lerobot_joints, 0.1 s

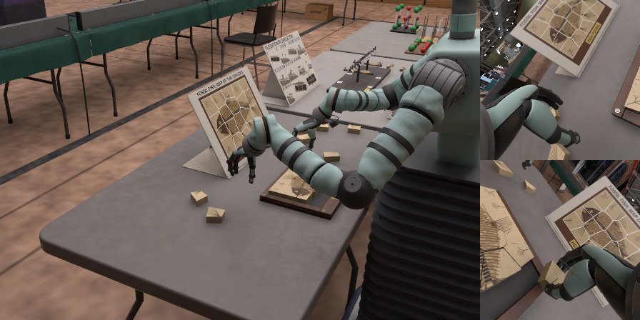R joints 41 25 -52 106 44 -94 78, 461 -22 75, 0 0 -100, 95 30 0, 31, tips 13 18 104, 18 61 105, 3 61 105. L joints 23 41 -8 100 68 -83 24, 521 303 103, 0 0 -100, -94 34 0, 56, tips 13 -5 105, 18 -73 105, 3 -74 106. Torso joints 253. Base. Camera -56 1443 771, 41 -80 -44, -88 -47 2
{"right_j1.pos": 41.3, "right_j2.pos": 25.0, "right_j3.pos": -51.7, "right_j4.pos": 105.9, "right_j5.pos": 43.7, "right_j6.pos": -94.1, "right_j7.pos": 78.5, "right_grip.pos": 38, "right_thumb_x.pos": 12.9, "right_thumb_y.pos": 18.0, "right_thumb_z.pos": 104.3, "right_index_x.pos": 17.7, "right_index_y.pos": 61.1, "right_index_z.pos": 104.8, "right_middle_x.pos": 3.1, "right_middle_y.pos": 61.5, "right_middle_z.pos": 105.2, "left_j1.pos": 22.6, "left_j2.pos": 41.0, "left_j3.pos": -8.0, "left_j4.pos": 100.4, "left_j5.pos": 68.1, "left_j6.pos": -82.7, "left_j7.pos": 24.0, "left_grip.pos": 70, "left_thumb_x.pos": 13.0, "left_thumb_y.pos": -4.8, "left_thumb_z.pos": 104.7, "left_index_x.pos": 17.7, "left_index_y.pos": -73.3, "left_index_z.pos": 105.4, "left_middle_x.pos": 3.1, "left_middle_y.pos": -73.7, "left_middle_z.pos": 105.7, "t1.pos": 253.0, "forward.pos": 0.0, "left.pos": 0.0, "turn_left.pos": 0.0}

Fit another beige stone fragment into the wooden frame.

{"right_j1.pos": 39.5, "right_j2.pos": 15.9, "right_j3.pos": -51.2, "right_j4.pos": 102.0, "right_j5.pos": 37.9, "right_j6.pos": -105.3, "right_j7.pos": 91.9, "right_grip.pos": 20, "right_thumb_x.pos": 13.8, "right_thumb_y.pos": 33.9, "right_thumb_z.pos": 101.0, "right_index_x.pos": 17.3, "right_index_y.pos": 50.5, "right_index_z.pos": 102.2, "right_middle_x.pos": 3.3, "right_middle_y.pos": 55.6, "right_middle_z.pos": 103.7, "left_j1.pos": 22.6, "left_j2.pos": 41.0, "left_j3.pos": -7.9, "left_j4.pos": 100.4, "left_j5.pos": 68.1, "left_j6.pos": -82.7, "left_j7.pos": 24.0, "left_grip.pos": 69, "left_thumb_x.pos": 13.0, "left_thumb_y.pos": -4.4, "left_thumb_z.pos": 104.7, "left_index_x.pos": 17.7, "left_index_y.pos": -73.0, "left_index_z.pos": 105.4, "left_middle_x.pos": 3.2, "left_middle_y.pos": -73.5, "left_middle_z.pos": 105.7, "t1.pos": 253.0, "forward.pos": 0.0, "left.pos": -0.2, "turn_left.pos": 0.0}
